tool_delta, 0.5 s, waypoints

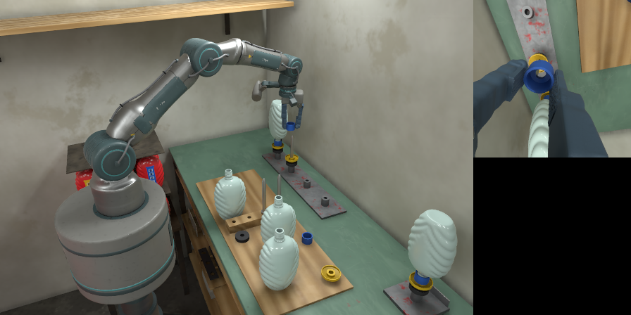R 174 606 1338, -2 100 4, -99 -2 13, 34. Base. Camera 867, -2 49 87, 100 5 0

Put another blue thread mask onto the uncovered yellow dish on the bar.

R443492521500498478491 B500500500
